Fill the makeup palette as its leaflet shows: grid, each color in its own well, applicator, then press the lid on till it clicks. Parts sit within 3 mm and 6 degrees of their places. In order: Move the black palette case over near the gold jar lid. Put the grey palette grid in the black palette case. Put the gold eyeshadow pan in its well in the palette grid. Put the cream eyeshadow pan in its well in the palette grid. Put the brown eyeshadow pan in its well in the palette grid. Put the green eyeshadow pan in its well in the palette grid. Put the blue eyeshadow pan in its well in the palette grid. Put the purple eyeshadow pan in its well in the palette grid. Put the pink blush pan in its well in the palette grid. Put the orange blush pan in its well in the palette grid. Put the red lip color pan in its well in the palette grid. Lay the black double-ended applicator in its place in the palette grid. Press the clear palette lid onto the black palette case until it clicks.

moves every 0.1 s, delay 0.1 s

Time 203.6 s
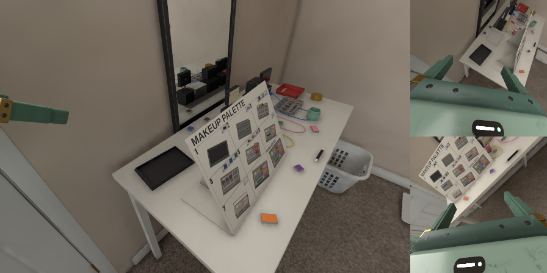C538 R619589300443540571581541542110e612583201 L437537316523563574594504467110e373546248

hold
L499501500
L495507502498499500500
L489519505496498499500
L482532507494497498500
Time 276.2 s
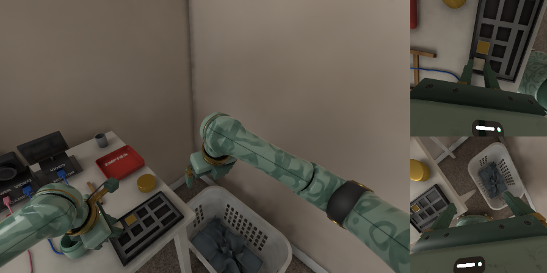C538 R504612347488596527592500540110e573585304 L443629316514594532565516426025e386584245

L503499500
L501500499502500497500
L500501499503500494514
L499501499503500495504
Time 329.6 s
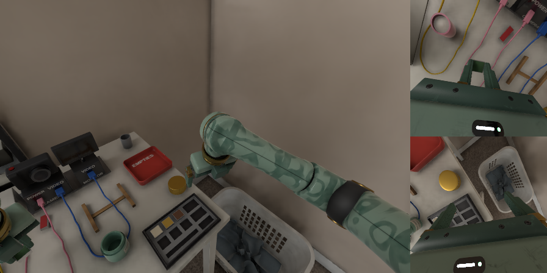C538 R504612347488596527592500540110e573585304 L400616297477596514551500586025e368556232

L522486504498517500500
L531483508497523500500
L536484511497527500500
L537487514497528501500
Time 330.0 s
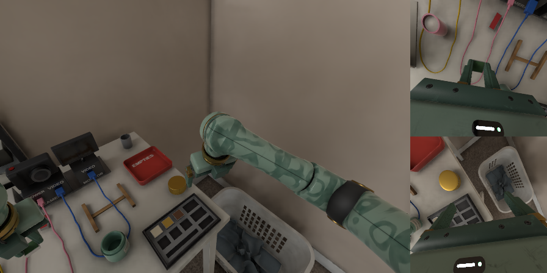C538 R504612347488596527592500540110e573585304 L409611298480597516569502572025e370556237

L538491516497528501500
L540495518497529501500
L541498517497529501500
L541499514497528501500
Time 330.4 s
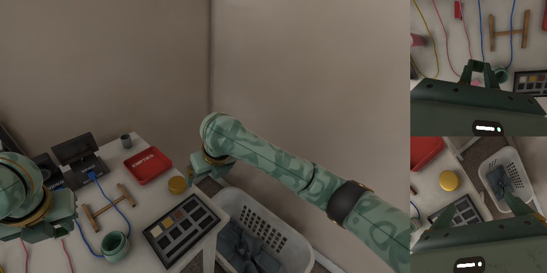C538 R504612347488596527592500540110e573585304 L425607305486597519593506537025e376557250

L541500507498528501500
L542500501498528502500
L543501496498529503500
L542502493498529502500
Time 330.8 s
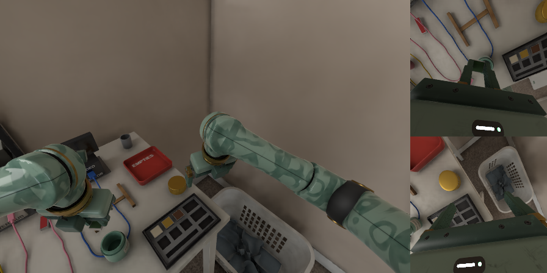C538 R504612347488596527592500540110e573585304 L443607308492598520599509494025e385560262

L541508492498528502500
L540515493499528503500
L538524496499528503500
L535533499500527502500
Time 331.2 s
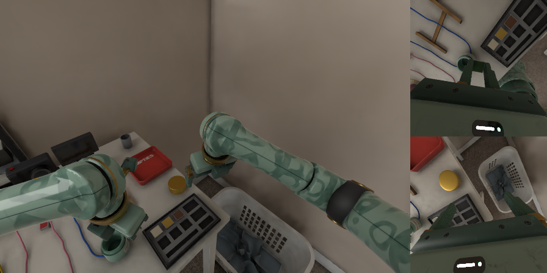C538 R504612347488596527592500540110e573585304 L461611305496598520587513453025e395565270

L528534501500523502500
L519526502500517502500
L511515501500510501500
L504507500
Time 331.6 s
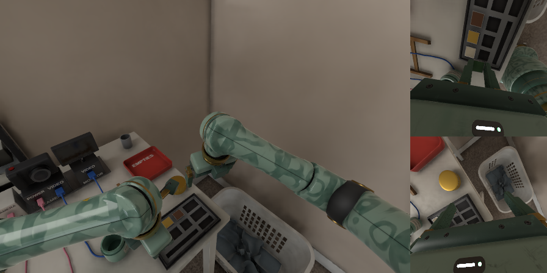C538 R504612347488596527592500540110e573585304 L473623306499598519566515427025e405576272

hold
hold
hold
hold
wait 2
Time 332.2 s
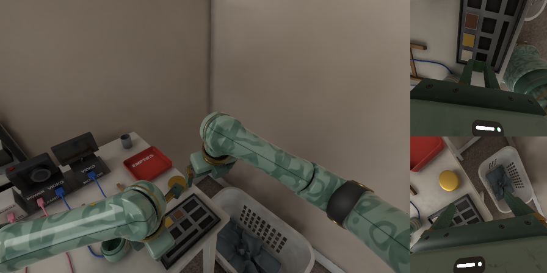C538 R504612347488596527592500540110e573585304 L474625306499598520564515425025e406578271

L504503503e505507499
L508507506501499499500e509510499
L506509504
L503508502
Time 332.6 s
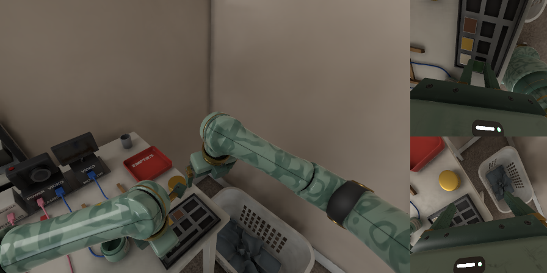C538 R504612347488596527592500540110e573585304 L476627307500598520565515425025e408580271

hold
L502501499
L503500499
L503500499
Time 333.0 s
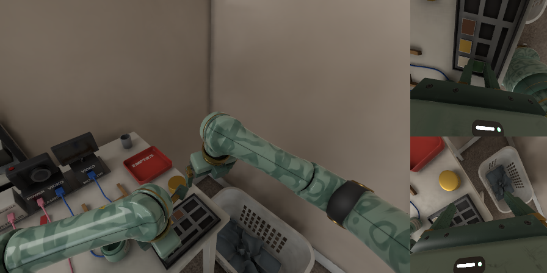C538 R504612347488596527592500540110e573585304 L477629307500598520565515425025e409581270

L502500500
L502500500
L501500499502500497500
L500500499503500494500
